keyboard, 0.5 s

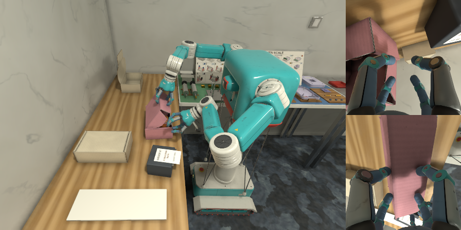R -42 502 834, -27 96 -2, 75 20 -63, 64, tips 0 -38 123, 38 0 123, 0 40 124, -38 0 123. L 10 570 691, -80 60 -3, 32 39 -86, 46, tips 0 28 123, 28 0 123, 0 -31 123, -28 0 123. Base. Camera 692, 2 59 81, 100 -3 0

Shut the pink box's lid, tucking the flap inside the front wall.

R> x3 middle 0 -2 -1 L> a3 r6 s12 k26 e14 l11 x3
